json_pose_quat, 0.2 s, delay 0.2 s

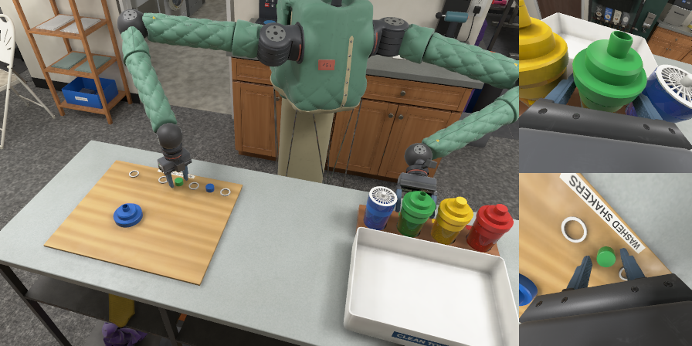R 399 -667 27, 0 0 -100, -50 87 0, 52. L 764 78 116, 85 -40 -34, -42 -91 0, 92. Base. Camera 1441 -554 987, -73 14 -67, 18 98 1
{"right": {"position": [0.399, -0.667, 0.027], "rotation": [0.000, 0.259, -0.966, -0.002], "gripper": 0.052}, "left": {"position": [0.764, 0.078, 0.116], "rotation": [0.125, 0.798, -0.175, 0.562], "gripper": 0.092}, "base": [0.000, 0.000, 0.000]}

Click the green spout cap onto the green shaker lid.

{"right": {"position": [0.398, -0.667, 0.025]}, "left": {"position": [0.763, 0.078, 0.117]}}
